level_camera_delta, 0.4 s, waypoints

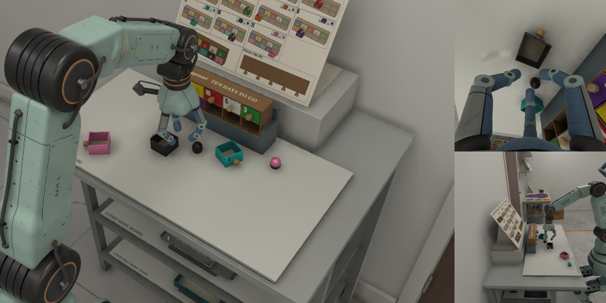R -83 861 937, 1 100 1, 68 -2 74, 37, tips 0 -26 146, 22 13 146, -23 13 147. Base. Camera 1732, 2 70 72, 100 -3 0

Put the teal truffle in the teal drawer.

R349500521500492502501t500500500i501500500m500500500 B500500500
